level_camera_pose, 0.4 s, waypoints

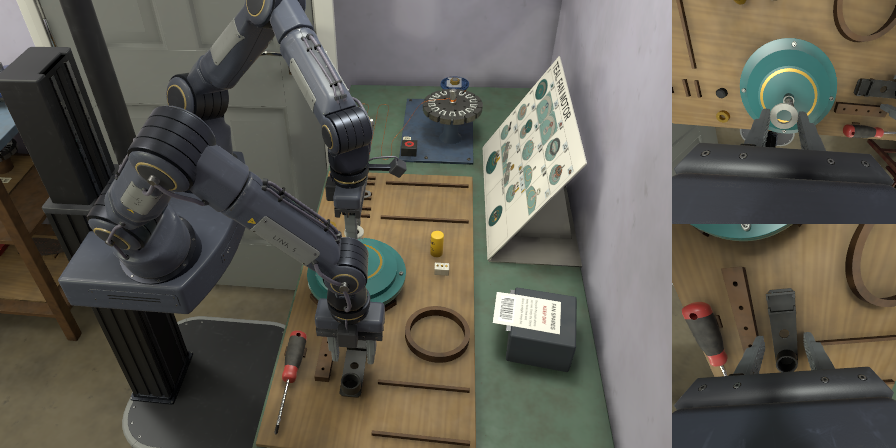R -28 905 676, 0 100 0, 99 0 -15, 52. L -18 805 900, 0 100 0, -15 0 -99, 37. Base. Camera 958, -4 66 75, 100 6 0
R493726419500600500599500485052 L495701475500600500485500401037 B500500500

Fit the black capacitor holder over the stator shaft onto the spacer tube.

L495705473500600500485500401000
